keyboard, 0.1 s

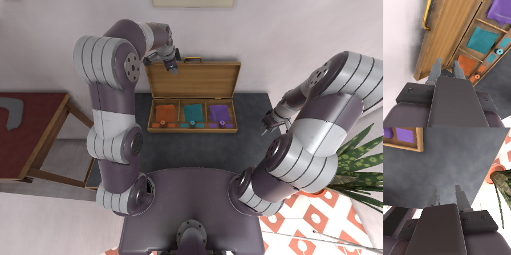R 364 623 344, 0 100 1, 94 0 33, 40. L -86 457 593, 8 90 44, 25 41 -88, 29. Base. Head 0 60. Camera 1577, 0 87 50, 100 0 0

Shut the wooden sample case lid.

L> d18 r9 w17 i2 e3 j1
